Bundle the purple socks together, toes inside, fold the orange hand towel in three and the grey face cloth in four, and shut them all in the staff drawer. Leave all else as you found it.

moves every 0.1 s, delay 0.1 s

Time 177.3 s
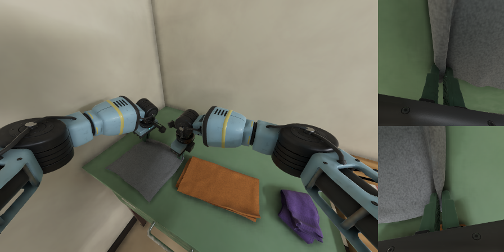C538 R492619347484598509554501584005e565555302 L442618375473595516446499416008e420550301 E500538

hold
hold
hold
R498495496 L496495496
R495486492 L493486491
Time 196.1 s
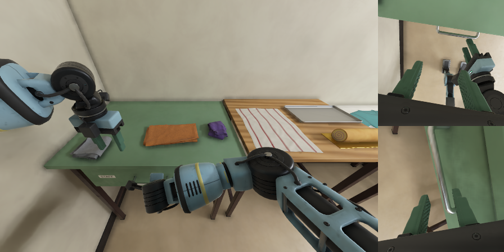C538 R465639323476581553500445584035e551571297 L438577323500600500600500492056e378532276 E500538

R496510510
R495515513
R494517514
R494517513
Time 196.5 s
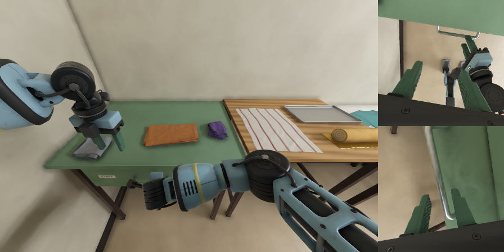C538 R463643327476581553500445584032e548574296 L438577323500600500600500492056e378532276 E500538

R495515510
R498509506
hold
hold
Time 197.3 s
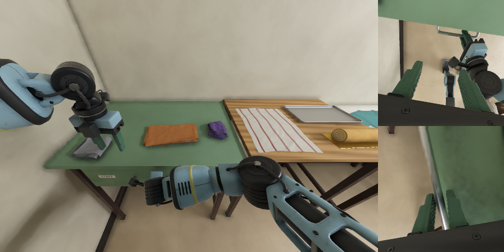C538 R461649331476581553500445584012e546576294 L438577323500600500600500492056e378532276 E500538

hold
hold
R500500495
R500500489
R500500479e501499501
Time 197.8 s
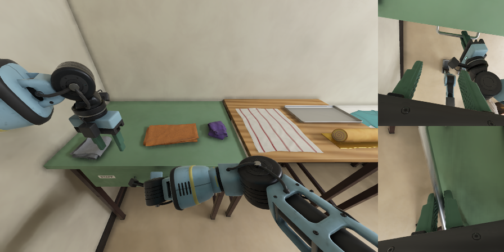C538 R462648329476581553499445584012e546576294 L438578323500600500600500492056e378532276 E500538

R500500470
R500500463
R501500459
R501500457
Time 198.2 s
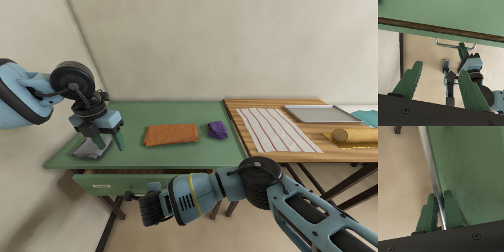C538 R461648314476581553500445583012e547578294 L438577323500600500600500492056e378532276 E500538

R501500457
R501500457
R501500458
R501500458e490507493
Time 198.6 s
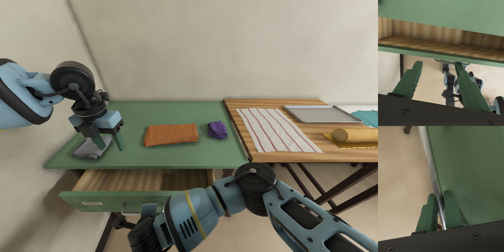C538 R461648296476581554500445583012e544582291 L438577323500600500600500492056e378532276 E500538

R501500457
R501500458
R502500460
R502500465
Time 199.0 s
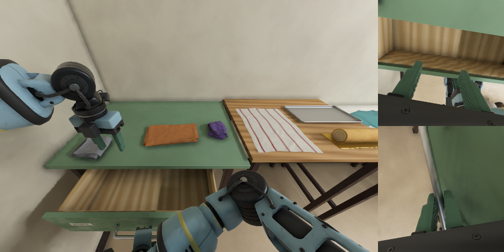C538 R461649279476581553500445583012e539586287 L438578323500600500600500492056e378532276 E500538

R502500472
R502500481
R502500489
R502500495
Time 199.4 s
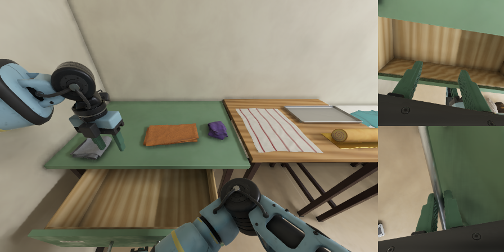C538 R461649270476581553500445583012e536588285 L438578323500600500600500492056e378532276 E500538

hold
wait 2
R500500500500500500500
hold
hold
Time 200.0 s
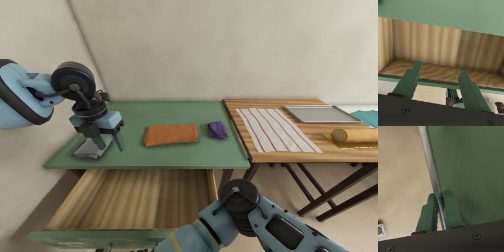C538 R461649269476581553500445583012e535589284 L438578323500600500600500492056e378532276 E500538

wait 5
R500500500500500500507
hold
R500500500500500500516
hold
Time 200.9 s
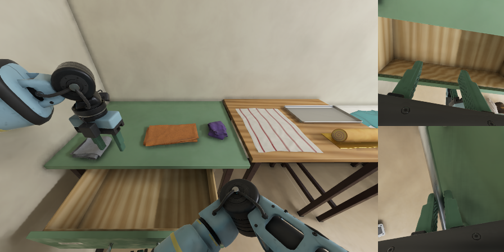C538 R461649269476581553500445583026e535589284 L438578323500600500600500492056e378532276 E500538

hold
hold
R500498499498500500500
R503492495490501500500
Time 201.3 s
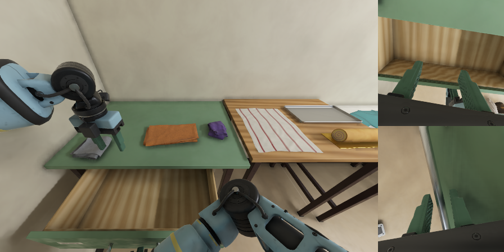C538 R461648269475582552500446584028e535589285 L438578323500600500600500492056e378532276 E500538

R506485492484501500500
R508479493482503498500
R508475496483506496500
R507472499485510494500
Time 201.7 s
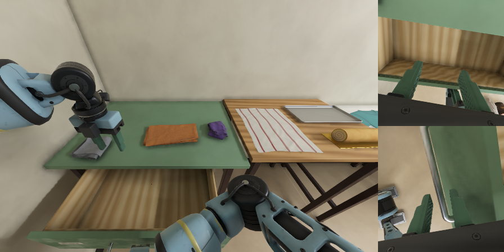C538 R464640266480593532504468595028e541587288 L438578323500600500600500492056e378532276 E500538

R507470502487512493500
R508470502487512493500
R509470504487512493503e497485507
R511472509489513493500e501473514
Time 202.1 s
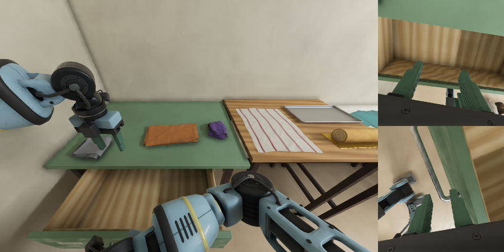C538 R468627267494599515519487597031e541583290 L438578323500600500600500492056e378532276 E500538

R514476516491513495506e508465518
R519482529496514499500e523464519
R524486541501515502507e534474516
R528488547503516503500
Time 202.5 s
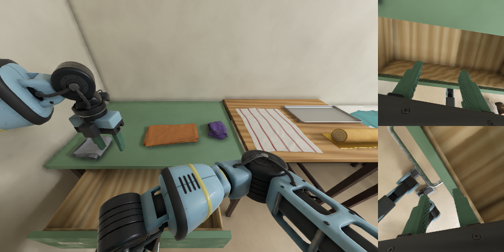C538 R476618279498600509539492592044e550569297 L438578324500600500600500492056e378532276 E500538

R528490548503516503508
R528489549503515503500
R528490550503515503507
R528490549504516503500
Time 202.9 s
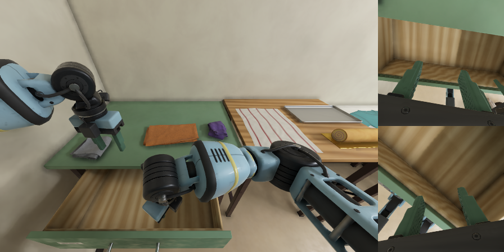C538 R488613300496599514559491580059e566566299 L438578323500600500600500492056e378532276 E500538

R528490549504516503507
R529489549503516503500
R529489549503515503508
R528490549504515503500
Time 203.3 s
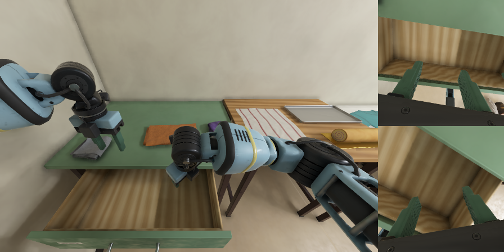C538 R501609321495598520577491563074e579563299 L438578323500600500600500492056e378532276 E500538

R528490549504516503507
R528490548503516503500
R528489548503515503507
R528489548504515503500
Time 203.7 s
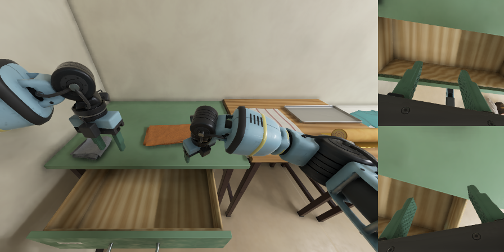C538 R513604342496597525590492543088e585561298 L438578323500600500600500492056e378532276 E500538

R529489550504516503508
R528490548504515503500
R529489549504515503507
R528489549504516503500
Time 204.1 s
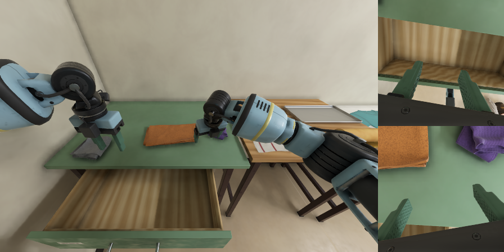C538 R526600363498595531598495521103e586558298 L438578323500600500600500492056e378532276 E500538

R528490548504516503507
R526493545503515503500
R523499540503514503500
R515513529503511502500
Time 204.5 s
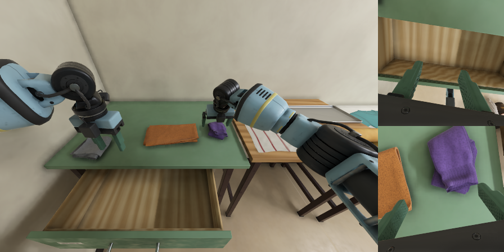C538 R538597383502594535600499497110e579554300 L438578323500600500600500492056e378532276 E500538

R507524517503507501500
R502525508502504501500
R500518504501503500500
R499510501
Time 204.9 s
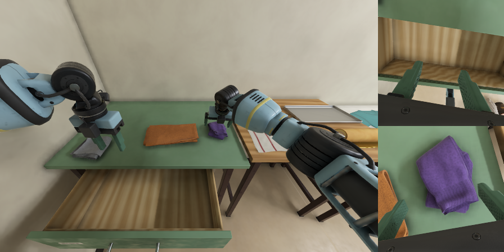C538 R540606388503593537599501489110e576558300 L438578323500600500600500492056e378532276 E500538

R499503500
hold
hold
R503504503
R507508507
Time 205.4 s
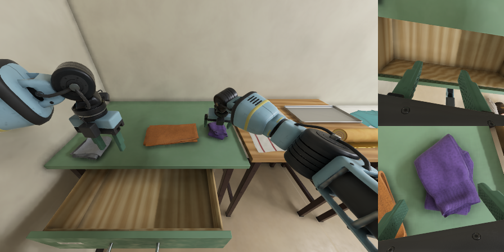C538 R540607388504593537599500489110e575558300 L438578323500600500600500492056e378532276 E500538

R508513510
R509517512
R507521511
R502520509
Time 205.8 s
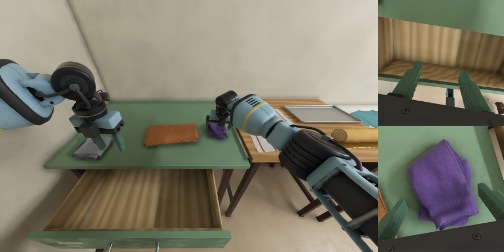C538 R544613392504593537599500489110e569560300 L438578323500600500600500492056e378532276 E500538

R500515507
R500510505501500500460
R501506502501500500460
R501503501500500500460
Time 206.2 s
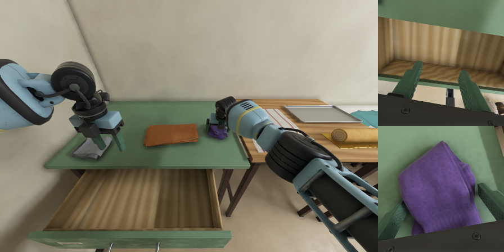C538 R544619395503593537599501489102e564561300 L438578323500600500600500492056e378532276 E500538

R500501500500500500460
R497501500500500500490
R500501500500500500490
R500501500500500501490
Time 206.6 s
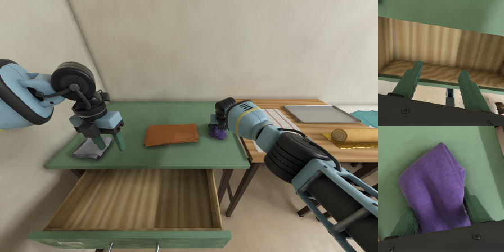C538 R544619395504593537599500489070e563561301 L438578323500600500600500492056e378532276 E500538

R500501501500500501490
R498501501500500501490
R499501501500500500490
R500501500500500500490
